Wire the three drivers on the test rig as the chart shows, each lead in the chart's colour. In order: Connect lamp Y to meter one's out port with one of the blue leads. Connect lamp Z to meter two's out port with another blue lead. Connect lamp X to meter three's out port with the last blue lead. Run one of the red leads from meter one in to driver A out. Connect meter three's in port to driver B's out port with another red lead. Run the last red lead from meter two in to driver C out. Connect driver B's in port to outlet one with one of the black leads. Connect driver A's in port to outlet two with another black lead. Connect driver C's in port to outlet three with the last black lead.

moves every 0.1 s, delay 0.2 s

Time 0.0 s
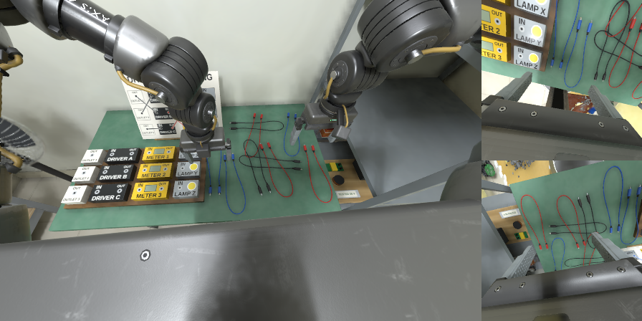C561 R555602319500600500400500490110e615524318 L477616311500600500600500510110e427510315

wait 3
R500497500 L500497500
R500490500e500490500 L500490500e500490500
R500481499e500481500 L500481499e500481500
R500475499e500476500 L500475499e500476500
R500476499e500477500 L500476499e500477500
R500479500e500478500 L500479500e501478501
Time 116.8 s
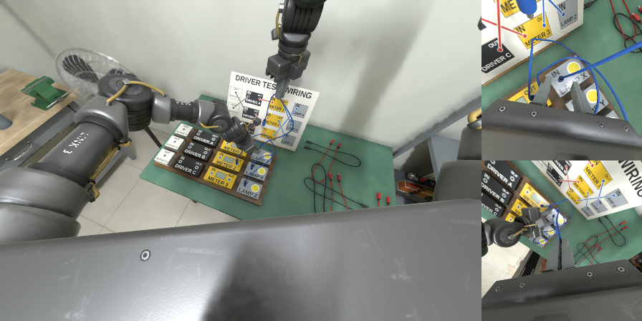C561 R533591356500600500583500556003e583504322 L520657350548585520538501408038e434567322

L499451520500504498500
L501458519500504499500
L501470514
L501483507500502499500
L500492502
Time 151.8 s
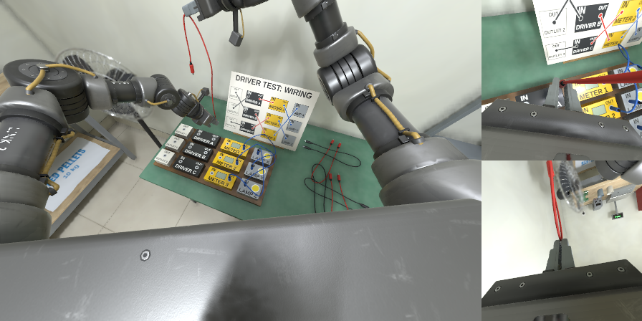C561 R467547383421539547449501414002e563560335 L473647379541584536566499425012e404557317

R535554493498498494500e538526492 L527516474501511499500
R535555492496499494500e539523490 L520518481502509499500
R535555492495501493500 L512519487
R535553491493502493500 L504519494501502499500
R531549491492502493500e530510490 L501518497
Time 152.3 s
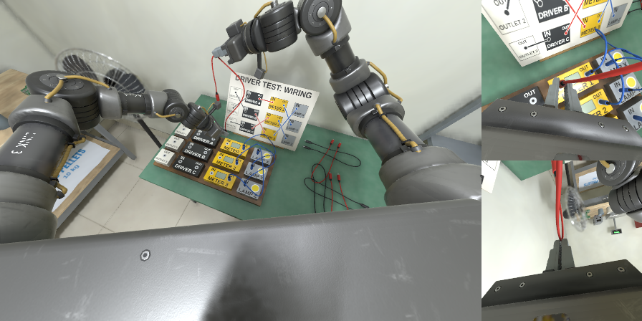C561 R483573380425549545451504413002e579574331 L485655368549582530552500414012e406563317

R525538493493502494500e525502493 L500514499
R517524495496502496500e515500496 L501508499
R509512496498501498500e505502498
hold
R500499499
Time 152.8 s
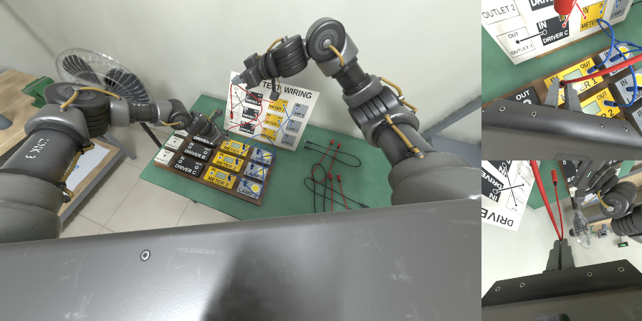C561 R495592377431560542448500414002e592579327 L485662367550581530551500414012e408569316

L499500499
hold
hold
hold
hold
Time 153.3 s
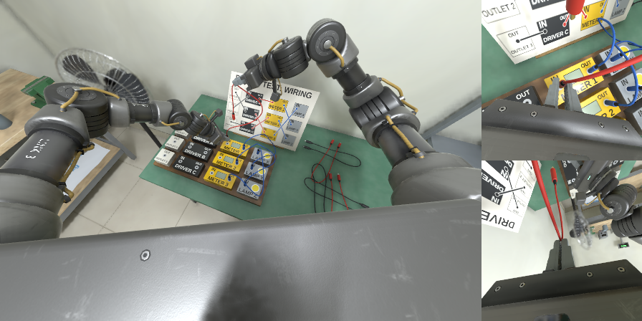C561 R496593377432560542448500415002e593580327 L485662367550581530551500414012e408570316

hold
L501504499e504500501
L501508499
L502510499
L501509499
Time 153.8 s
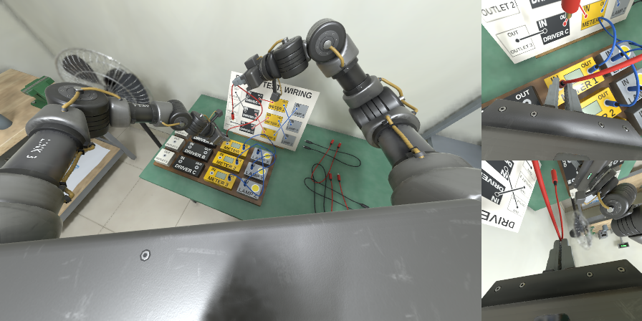C561 R496593377432560542448500415002e593580327 L485663367550581530551500414012e409570317

L500507499
L500505499
L500506499
L500506499
L500507499
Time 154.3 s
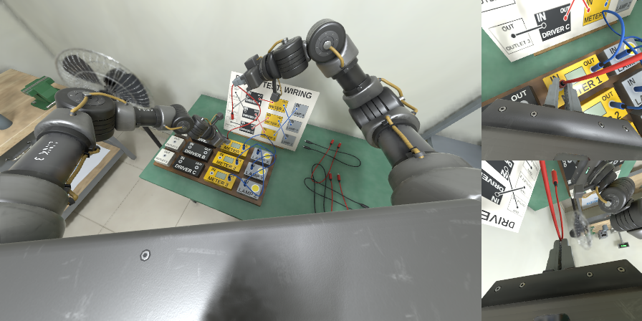C561 R496593377432560542448500415002e593580326 L486667367550581530551500414012e410573316

L500510499
L500514499499500501500
L500517499
L500520499
L500522499
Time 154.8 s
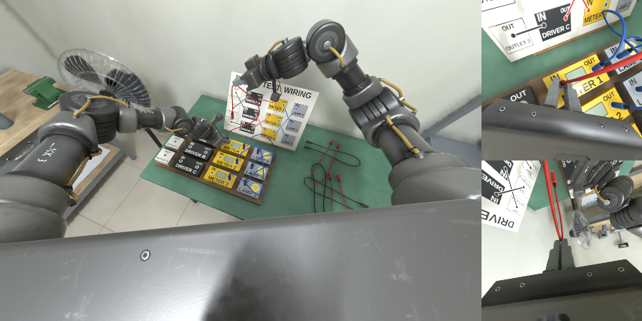C561 R496593378432560542448501415002e593580328 L486668369551580531551501414012e410575318

hold
hold
hold
hold
hold
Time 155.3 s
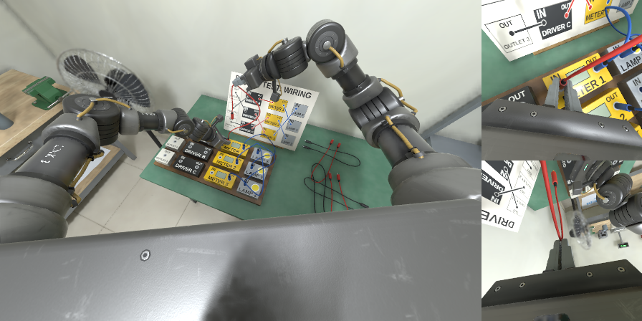C561 R496593377432560542448501415002e593580328 L486670369551580531551501414012e411576317

hold
L500513498
L500512498
L500514498
L500516498
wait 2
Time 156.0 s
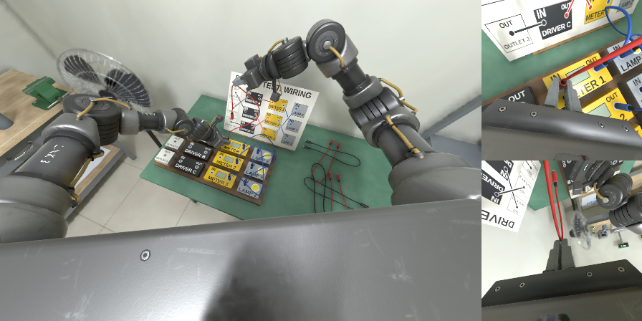C561 R496593377432560542448501415002e593580328 L486670369551580531551501414012e411576317

hold
L500509498
L500502498
L500500498
L500499498
